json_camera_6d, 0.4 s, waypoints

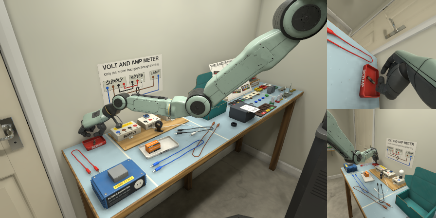R -359 134 955, -26 70 67, -95 -4 -32, 1, tips 23 42 128, 24 72 130, 8 52 89, -13 49 79. Base. Camera 572, -2 -90 -43
{"arm": {"position": [-0.359, 0.134, 0.955], "rotation": [0.196, 0.712, -0.674, -0.946, -0.044, -0.322], "gripper": 0.001, "thumb": [0.023, 0.042, 0.128], "index": [0.024, 0.072, 0.130], "middle": [0.008, 0.052, 0.089], "ring": [-0.013, 0.049, 0.079]}, "base": [0.000, 0.000, 0.000]}

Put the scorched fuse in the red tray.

{"arm": {"position": [-0.341, 0.106, 0.936], "rotation": [0.171, 0.697, -0.696, -0.939, -0.099, -0.330], "gripper": 0.019, "thumb": [0.022, 0.028, 0.129], "index": [0.023, 0.084, 0.130], "middle": [0.008, 0.052, 0.089], "ring": [-0.013, 0.049, 0.080]}, "base": [0.000, 0.000, 0.000]}
